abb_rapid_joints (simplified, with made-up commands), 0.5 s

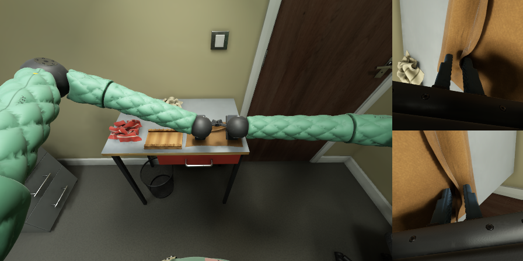R joints 73 49 -99 124 23 -74 -1, 726 -164 828, 69 0 -72, 72 0 69, 20. L joints 89 25 -115 117 31 -78 19, 725 -19 829, 70 0 -72, -72 0 -70, 18. Torso joints 659. Base. Head 0 46. Camera 145 -3 1418, 69 0 -72, 0 -100 0
T_ROB_R: MoveAbsJ [73.4,49.5,-98.7,124.0,23.2,-73.6,-1.1], v10, fine, tool0;
T_ROB_R: g_MoveTo 19.7;
T_ROB_L: MoveAbsJ [88.9,25.1,-115.4,117.1,30.8,-77.8,19.4], v10, fine, tool0;
T_ROB_L: g_MoveTo 18.0;
Set_torso [658.9];
Set_base [0.0,0.0,0.0];
Set_head [0.0,45.9];

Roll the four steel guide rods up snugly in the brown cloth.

T_ROB_R: MoveAbsJ [76.6,49.3,-96.9,123.4,37.2,-74.9,-6.2], v40, fine, tool0;
T_ROB_R: g_MoveTo 36.7;
T_ROB_L: MoveAbsJ [91.4,26.0,-112.9,116.5,43.9,-74.6,14.0], v40, fine, tool0;
T_ROB_L: g_MoveTo 37.0;
Set_torso [658.0];
